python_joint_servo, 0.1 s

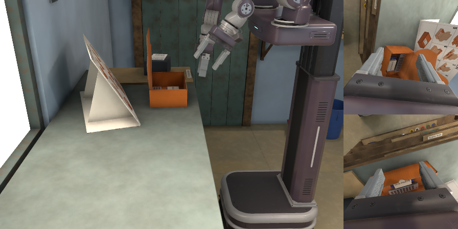R joints -39 33 41 94 -38 -1 79, 362 57 113, 16 14 -98, 2 99 15, 80. L joints 7 -2 56 126 1 -34 -90, 363 227 212, 55 7 -83, 82 12 56, 75. Torso joints 821. Base. Camera 496 1470 574, 0 -91 -42, -100 1 -1
right.servo_j([-0.679, 0.574, 0.710, 1.646, -0.668, -0.014, 1.378])
right.gripper.move(0.080)
left.servo_j([0.116, -0.039, 0.978, 2.198, 0.016, -0.588, -1.565])
left.gripper.move(0.075)
torso.move(0.821)
base.move(0.000, 0.000, 0.000)

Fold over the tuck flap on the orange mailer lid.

right.servo_j([-0.642, 0.375, 1.039, 1.450, -0.699, -0.001, 1.307])
right.gripper.move(0.057)
left.servo_j([0.107, -0.024, 0.952, 2.167, 0.015, -0.553, -1.563])
